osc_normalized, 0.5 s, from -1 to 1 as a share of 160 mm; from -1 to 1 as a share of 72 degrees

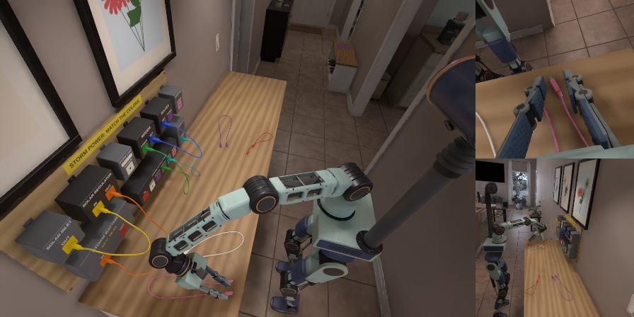R 388 379 67, -71 -2 -70, -4 100 1, 30. Base. Camera 335 625 992, 13 -69 -71, -97 -25 7

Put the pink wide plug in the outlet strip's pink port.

[-0.044, -0.022, -0.124, -0.005, -0.001, 0.105, 0.56, 0.000, 0.000, 0.000]
